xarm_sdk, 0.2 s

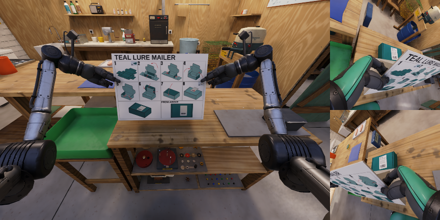R 618 -191 264, -22 90 -37, 86 0 -50, 0, tips 13 39 124, 22 50 125, 6 52 124, -10 43 56, -22 42 51. L 618 193 263, -22 -90 -37, -86 0 51, 0, tips 14 -39 123, 24 -51 124, 6 -53 124, -11 -43 56, -22 -42 51. Base. Head -2 32. Camera 141 -2 476, 78 -3 -63, -3 -100 0
right.set_servo_cartesian([618.4, -191.4, 263.8, -126.2, -51.5, 43.3])
right.set_gripper_position(0)
right.move_thumb(12.8, 38.6, 123.7)
right.move_index(21.9, 50.4, 124.9)
right.move_middle(6.0, 51.7, 123.8)
right.move_ring(-9.9, 43.2, 55.8)
right.move_little(-22.0, 41.6, 50.7)
left.set_servo_cartesian([618.4, 193.1, 263.3, 126.0, -51.3, -42.9])
left.set_gripper_position(0)
left.move_thumb(14.0, -39.5, 123.3)
left.move_index(23.8, -51.2, 124.2)
left.move_middle(6.4, -52.5, 123.9)
left.move_ring(-10.6, -43.0, 56.1)
left.move_little(-22.2, -41.5, 50.7)
base.move(0.0, 0.0, 0.0)
head.move(-1.8, 32.3)

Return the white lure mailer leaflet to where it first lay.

right.set_servo_cartesian([616.7, -188.9, 259.7, -126.1, -51.6, 43.3])
right.set_gripper_position(4)
right.move_thumb(15.1, 63.5, 112.8)
right.move_index(20.0, 37.0, 118.3)
right.move_middle(5.3, 43.4, 119.3)
right.move_ring(-10.0, 43.1, 55.7)
right.move_little(-21.7, 41.6, 50.6)
left.set_servo_cartesian([615.7, 196.8, 259.3, 125.9, -51.3, -42.9])
left.move_thumb(15.9, -63.5, 112.3)
left.move_index(20.5, -39.8, 118.7)
left.move_middle(5.0, -41.2, 118.1)
left.move_ring(-10.8, -43.2, 56.1)
left.move_little(-21.9, -41.5, 50.6)
base.move(-0.1, 0.1, 0.0)
